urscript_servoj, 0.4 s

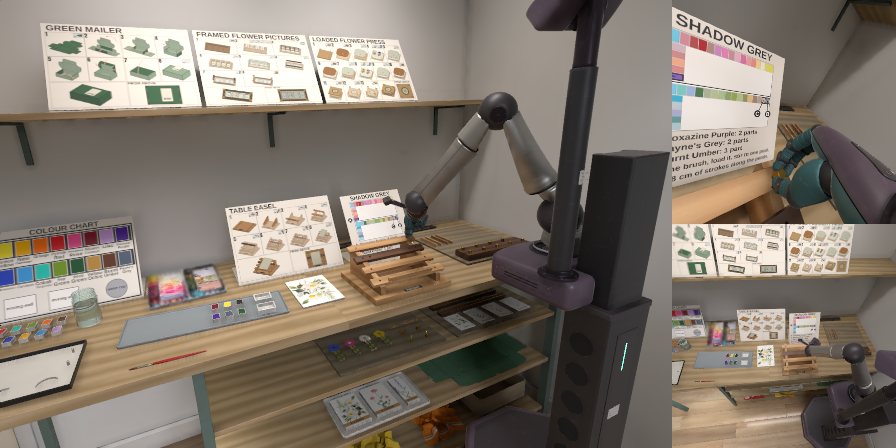R joints -61 33 -18 109 -65 50 145, 498 216 149, 35 -4 -94, 66 -69 28, 5, tips 15 36 124, 24 55 125, 6 57 125, -10 43 56, -22 42 51. Torso joints 689. Base. Camera -626 992 580, 88 -38 -27, -40 -91 -4
servoj([-1.0632, 0.5798, -0.3170, 1.9106, -1.1366, 0.8648, 2.5300])
rq_move(241)
set_thumb([0.015, 0.036, 0.124])
set_index([0.024, 0.055, 0.125])
set_middle([0.006, 0.057, 0.125])
set_ring([-0.010, 0.043, 0.056])
set_little([-0.022, 0.042, 0.051])
set_torso([0.689])
set_base([0.000, 0.000, 0.0000])

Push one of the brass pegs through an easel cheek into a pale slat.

servoj([-1.0574, 0.6109, -0.3215, 1.9023, -1.1470, 0.8457, 2.5510])
rq_move(255)
set_thumb([0.015, 0.046, 0.121])
set_index([0.023, 0.051, 0.123])
set_middle([0.005, 0.051, 0.122])
set_ring([-0.011, 0.042, 0.056])
set_little([-0.021, 0.041, 0.052])
